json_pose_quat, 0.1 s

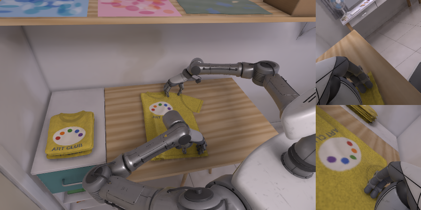R 736 -184 797, 4 0 -100, 40 92 2, 53, tips 13 16 134, 25 85 135, 7 84 135, -11 85 131. L 352 -26 797, -3 -1 -100, 40 92 -2, 52, tips 13 -17 134, 25 -85 135, 6 -85 135, -11 -85 132. Base. Camera 54 412 1557, 59 -42 -69, -52 -85 7
{"right": {"position": [0.736, -0.184, 0.797], "rotation": [0.020, 0.203, 0.979, 0.004], "gripper": 0.053, "thumb": [0.013, 0.016, 0.134], "index": [0.025, 0.085, 0.135], "middle": [0.007, 0.084, 0.135], "ring": [-0.011, 0.085, 0.131]}, "left": {"position": [0.352, -0.026, 0.797], "rotation": [0.011, -0.202, -0.979, 0.009], "gripper": 0.052, "thumb": [0.013, -0.017, 0.134], "index": [0.025, -0.085, 0.135], "middle": [0.006, -0.085, 0.135], "ring": [-0.011, -0.085, 0.132]}, "base": [0.000, 0.000, 0.000]}

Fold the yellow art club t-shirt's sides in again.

{"right": {"position": [0.736, -0.184, 0.794], "rotation": [0.019, 0.202, 0.979, 0.004], "gripper": 0.052, "thumb": [0.013, 0.017, 0.134], "middle": [0.007, 0.085, 0.135], "ring": [-0.011, 0.086, 0.131]}, "left": {"position": [0.351, -0.025, 0.795], "middle": [0.006, -0.084, 0.135]}}
